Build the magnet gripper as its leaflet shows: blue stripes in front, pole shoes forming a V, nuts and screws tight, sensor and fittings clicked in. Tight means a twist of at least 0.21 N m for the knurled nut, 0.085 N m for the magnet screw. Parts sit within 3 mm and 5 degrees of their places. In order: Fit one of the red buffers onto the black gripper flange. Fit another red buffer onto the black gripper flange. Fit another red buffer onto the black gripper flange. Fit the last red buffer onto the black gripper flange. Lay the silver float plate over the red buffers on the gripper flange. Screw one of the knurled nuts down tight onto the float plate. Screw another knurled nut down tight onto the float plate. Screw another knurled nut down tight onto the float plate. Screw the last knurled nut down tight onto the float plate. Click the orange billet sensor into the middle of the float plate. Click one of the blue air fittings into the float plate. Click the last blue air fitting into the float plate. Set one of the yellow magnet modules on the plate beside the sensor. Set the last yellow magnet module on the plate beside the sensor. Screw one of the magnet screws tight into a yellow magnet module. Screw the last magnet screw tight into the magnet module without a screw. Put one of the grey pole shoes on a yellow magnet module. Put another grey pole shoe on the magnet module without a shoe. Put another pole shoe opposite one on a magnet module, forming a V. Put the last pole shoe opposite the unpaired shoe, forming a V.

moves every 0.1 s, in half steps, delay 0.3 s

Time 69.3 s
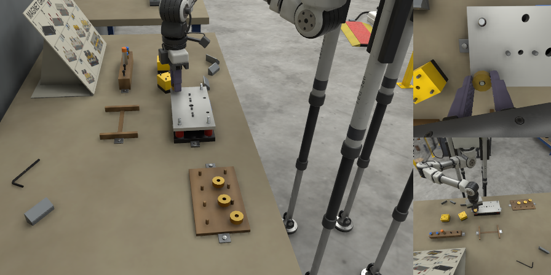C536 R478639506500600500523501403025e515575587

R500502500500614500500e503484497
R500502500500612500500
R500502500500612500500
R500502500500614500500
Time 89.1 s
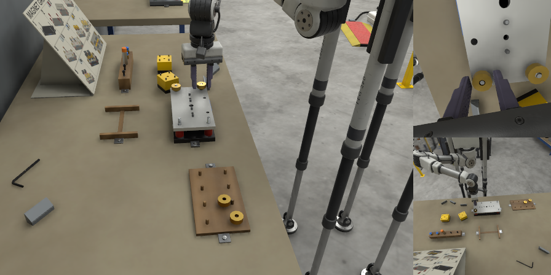C536 R496639508500600500402500480034e525562591

R500500500500458500500
R500498500500414500500
R500500500500388500500e492534507
R500500500500386500500
R500500500500386500500
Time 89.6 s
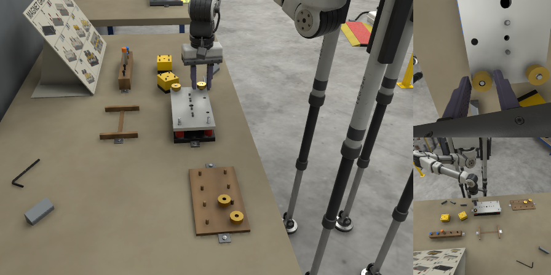C536 R496639508500600500402500479034e525562591

R500500500500388500500
R500500500500388500500
R498500499500386500500
R500500500500386500500e495530503
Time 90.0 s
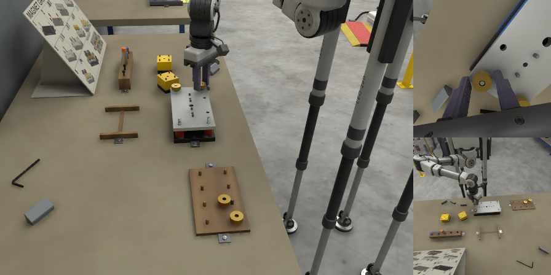C536 R496639508500600500452500412034e524568593

R500500500499386502500
R500500500499388502500
R500500500500388500500
R500500500500386500500
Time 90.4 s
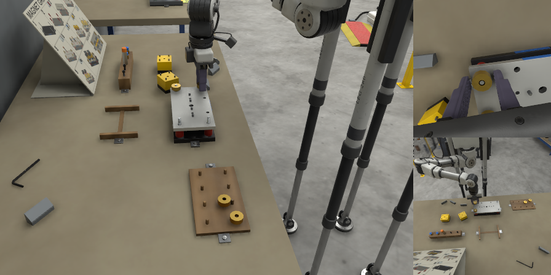C536 R496639508501600500518500402034e523573593

R500500500500386500500
R500500500499386502500
R501500498500386500500
R500500500500388500500
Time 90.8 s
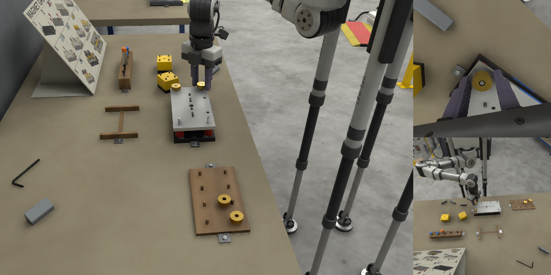C536 R496639508500600500587500452034e522578594

R500500500500388500500
R500500500500386500500e496526499
R500500500500386500500
R500500500500386500500
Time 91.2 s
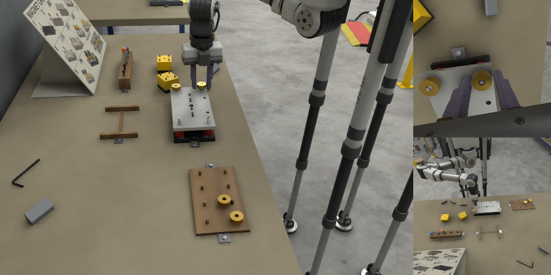C536 R496639508500600500596500528034e521581594

R500500500499388502500
R500500500499388502500
R500500500500394500500
R500500500500430500500
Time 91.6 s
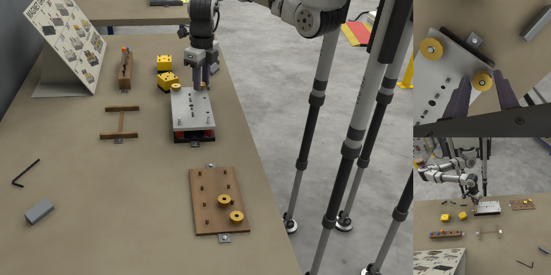C536 R496639508500600500548500588034e521586594

R500500500500470500500
hold
R500500500502500501466
hold
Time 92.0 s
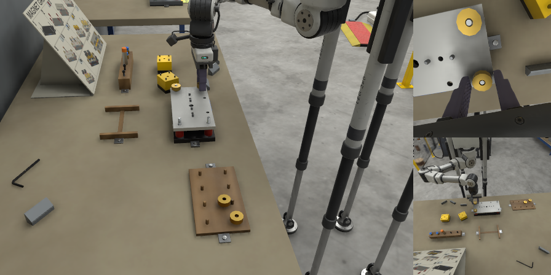C536 R496639508500600500483500598034e521588594

hold
hold
hold
hold
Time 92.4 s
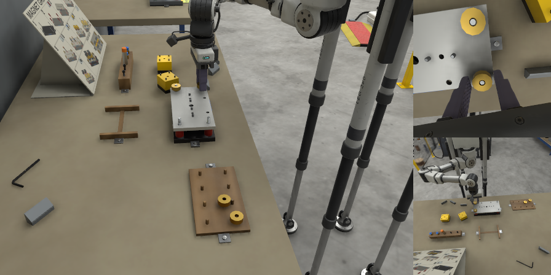C536 R496639508499600500480500598034e521588594

R500500500498508499500
R500500500498544499500
R500500500500584500500
R500500500500608500500
R500500500500614500500e502490501
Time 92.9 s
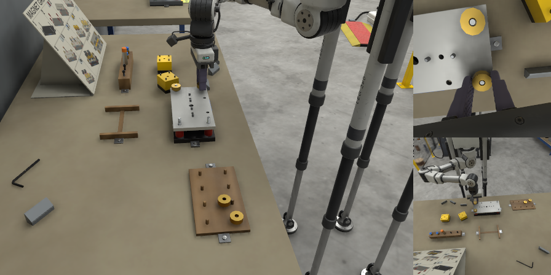C536 R496639508499600500480500598026e521588594

R500500500500616500500
R500500500500616500500
R500500500500614500500
R500500500500614500500
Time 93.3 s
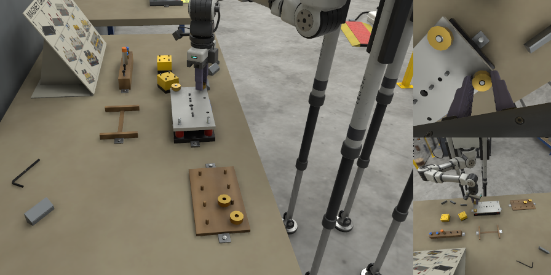C536 R496639508500600500546500589026e521585594

R500500500498614499500
R500500500500616500500
R500500500500616500500e501486498
R500500500500614500500
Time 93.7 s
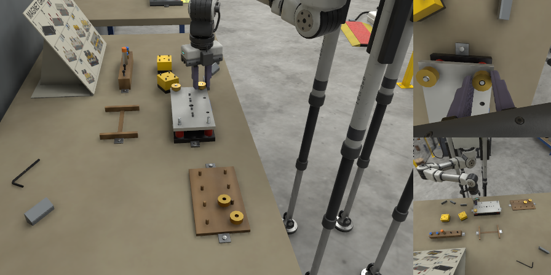C536 R496639508500600500596500530026e521582594

R500500500500614500500
R500500500500614500500
R500500500500614500500
R500500500500614500500
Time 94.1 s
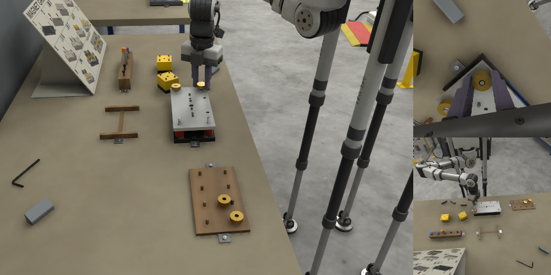C536 R496639508500600500588500452026e522578594

R500500500500616500500
R500500500500616500500e503482497
R500500500498614499500
R500500500498614499500
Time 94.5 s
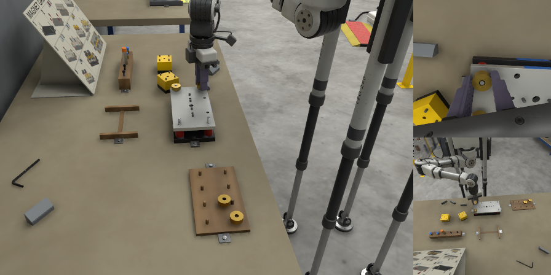C536 R496639508500600500528500404026e523573593

R500500500500614500500
R500500500500616500500
R500500500500616500500
R500500500500608500510e503476493
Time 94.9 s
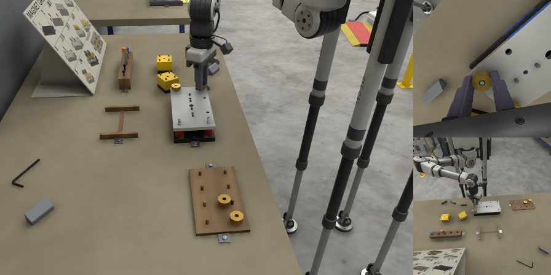C536 R496639508500600500451500413026e524569593

R500500500500570500509
hold
hold
R500500500500500500500
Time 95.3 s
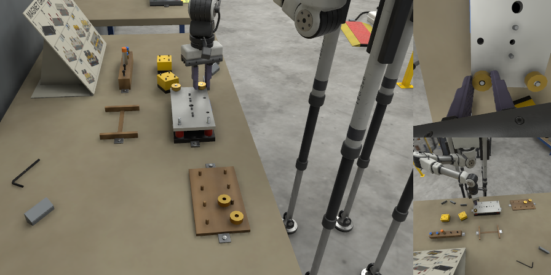C536 R496639508500600500404500473026e525563591

hold
hold
hold
R500500500500456500500
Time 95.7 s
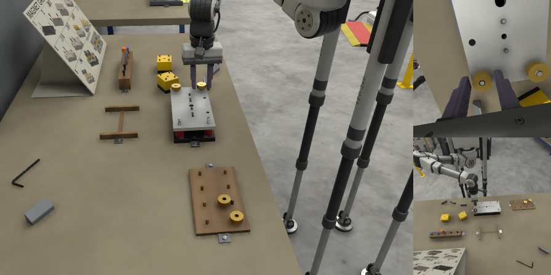C536 R496639508500600500401500485035e525562591

R500500500500414500500
R500500500500388500500
R500500500500388500500
R500500500500386500500
R500500500500386500500
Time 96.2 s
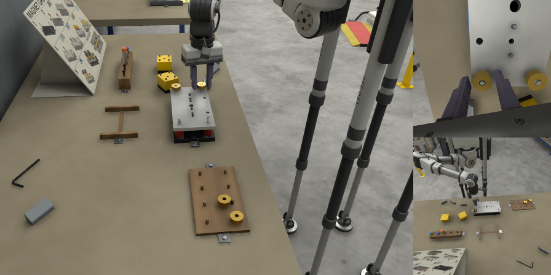C536 R496639508500600500409500459035e524564592

R500500500500386500500e493534505
R498500499500388500500
R500500500500388500500
R500500500500386500500
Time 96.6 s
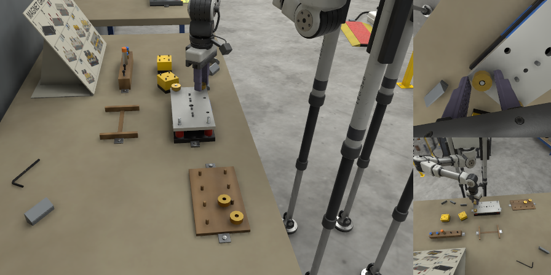C536 R496639508500600500465500406035e524569593

R500500500499386502500
R500500500499386502500
R500500500500386500500
R500500500500386500500
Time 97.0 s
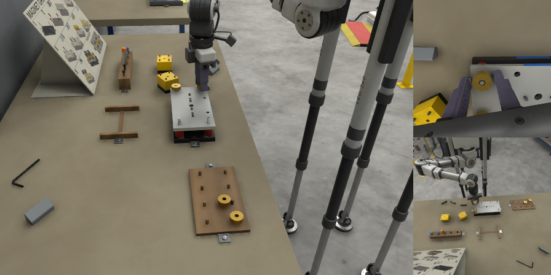C536 R496639508500600500541500409035e522575594

R500500500500388500500
R500502500500388500500
R500500500500386500500
R500500500500386500500
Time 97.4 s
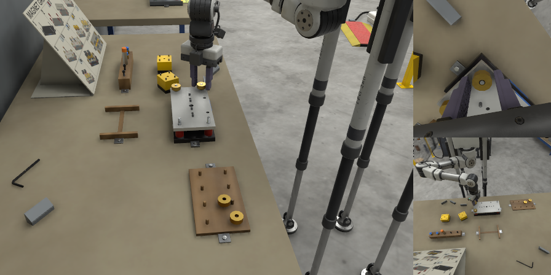C536 R496639508500600500594500465035e522579594

R500500500500388500500
R500500500499388502500e498522499
R500500500500386500500
R500500500500386500500
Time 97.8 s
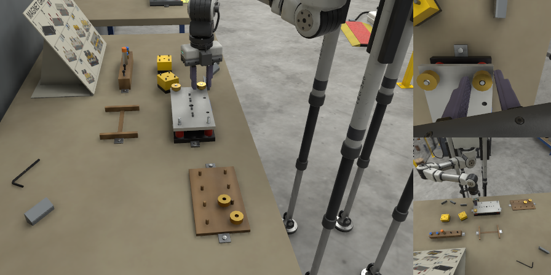C536 R496639508500600500591500542035e521582594

R500500500500386500500
R500500500500394500500
R500500500500430500500
hold
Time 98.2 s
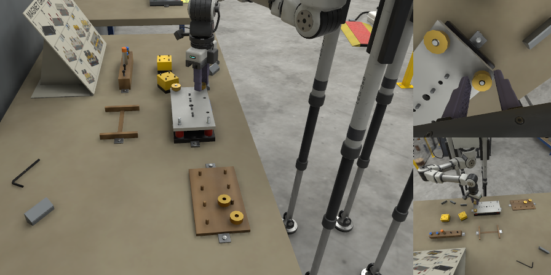C536 R496639508500600500535500594035e521586594

hold
R500500500500500500465
hold
hold
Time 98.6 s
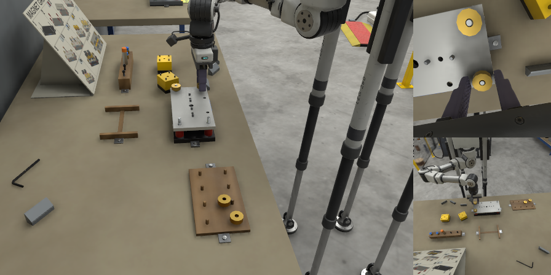C536 R496639508500600500485500599035e521588594

hold
hold
hold
R500500500500508500500
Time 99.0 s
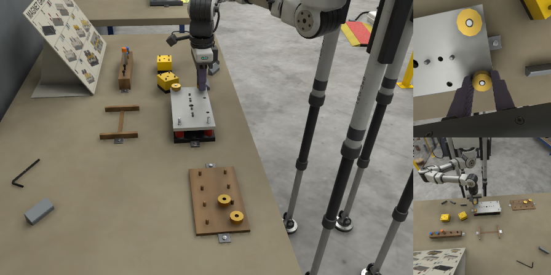C536 R496639508500600500485500599026e521588594

R500500500500544500500
R500500500500584500500e502492501
R500500500500608500500
R500500500500612500500
R500502500500614500500
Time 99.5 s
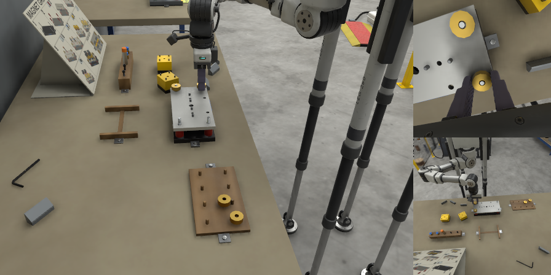C536 R496639508500600500504500600026e521587594

R500502500500614500500e501486498
R500502500500614500500
R500502500500612500500
R500502500500612500500
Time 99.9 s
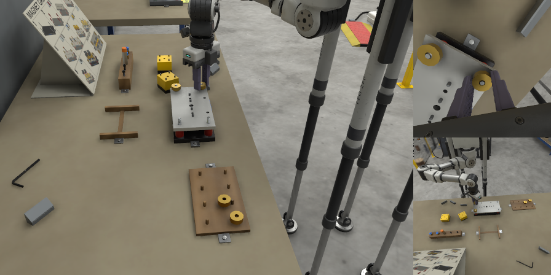C536 R496639508500600500573500568026e521584594

R500502500500614500500e501486498
R500502500500614500500
R500502500500614500500
R500502500500612500500
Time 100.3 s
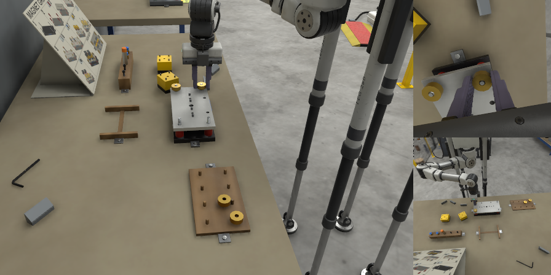C536 R496639508500600500600500497026e522581594

R500502500498612499500
R500502500498614499500
R500502500500614500500e501486498
R498502499501614498500
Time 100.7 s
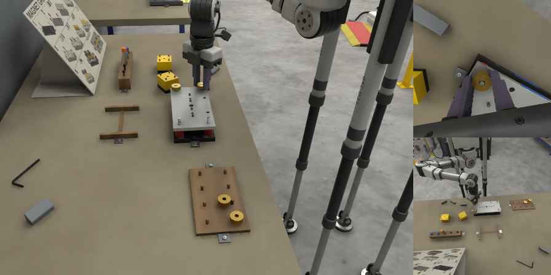C536 R496639508499600500569501428026e522577594

R498500499501614498500
R498500499501614498500
R500500500500612500500
R500502500500612500500
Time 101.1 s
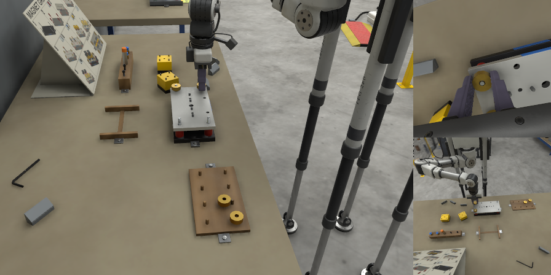C536 R496639508500600500497500400025e523574594

R500502500500614500500
R500502500500614500500e503474493
R500502500501606498510
R500502500501570498500
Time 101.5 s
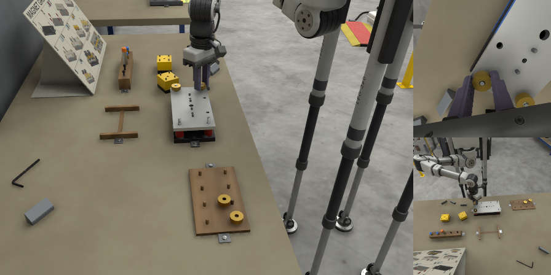C536 R496639508500600500428500431025e524568593

hold
hold
R500500500500500500500
hold
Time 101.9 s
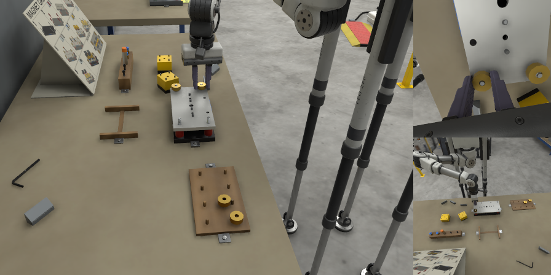C536 R496639508500600500401500484025e524563591

hold
hold
R500500500500456500500
R500500500500412500500
R500500500500388500500e494536508
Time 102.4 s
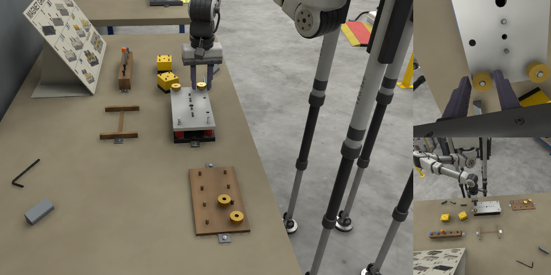C536 R496639508500600500401500485035e524562591

R500500500500388500500
R500500500500386500500
R500500500500386500500
R498500499500386500500
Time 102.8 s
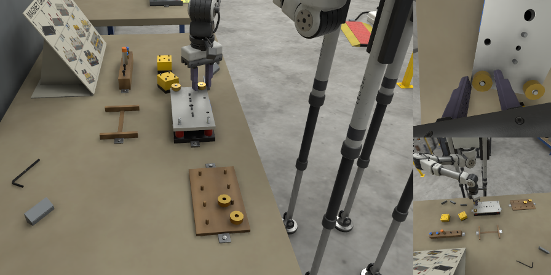C536 R496639508500600500414500449035e524566592

R500500500500388500500
R500500500499388502500
R500500500499386502500
R500500500500386500500
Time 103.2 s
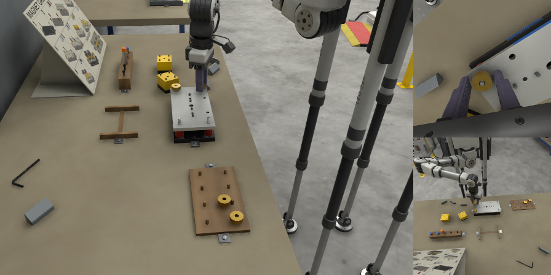C536 R496639508500600500475500403035e523572593

R500500500500386500500
R500500500500386500500
R500500500500386500500e496526502
R500500500500388500500
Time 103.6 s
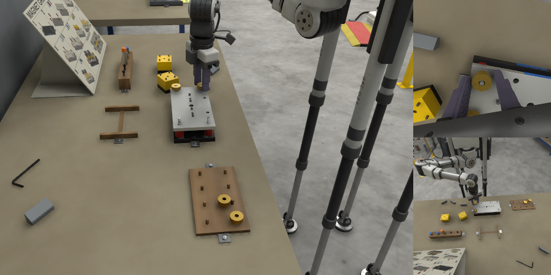C536 R496639508500600500559500419035e522576594

R500502500500388500500
R500502500500386500500
R500500500500386500500
R500500500500386500500
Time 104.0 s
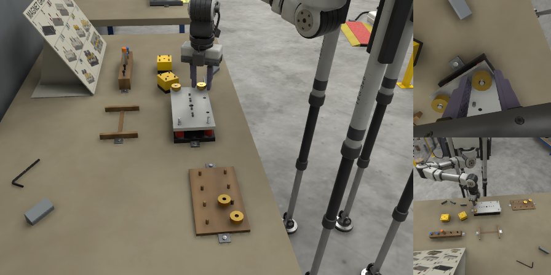C536 R496639508500600500599500484035e522581594

R500500500500388500500
R500500500500388500500
R500500500500386500500
R500500500500386500500
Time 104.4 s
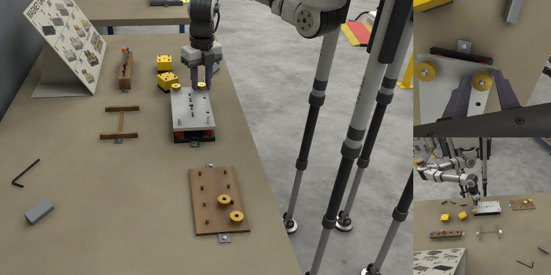C536 R496639508500600500581500559035e521584594

R500500500500394500500
R500500500500430500500e497518497
hold
hold
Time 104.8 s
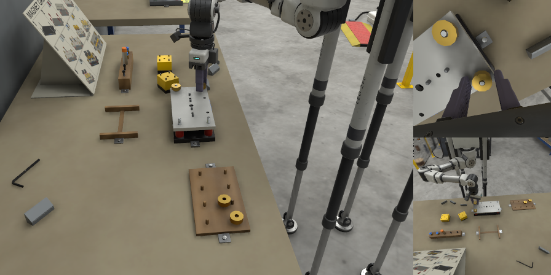C536 R496639508500600500515500599035e521586594

R500500500500500500465
hold
hold
hold
